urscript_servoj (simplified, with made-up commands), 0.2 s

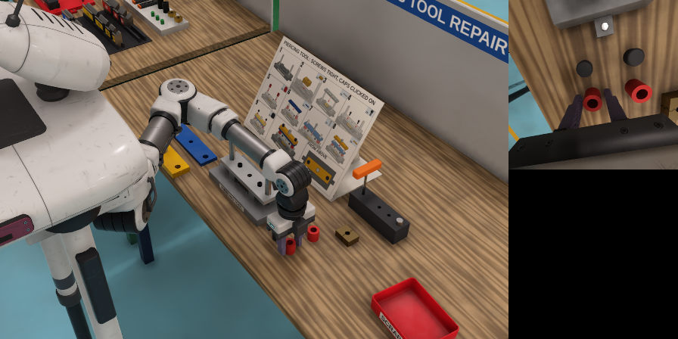R joints -48 93 98 128 93 83 9, 603 -102 19, 1 1 -100, 100 0 1, 39. Torso joints 661. Base. Camera -26 -871 1140, 42 62 -66, 82 -57 -1
servoj([-0.8335, 1.6152, 1.7064, 2.2378, 1.6284, 1.4405, 0.1612])
rq_move(163)
set_torso([0.661])
set_base([0.000, 0.000, 0.0000])

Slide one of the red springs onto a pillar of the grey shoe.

rq_move(254)
set_base([0.000, 0.000, -0.0001])
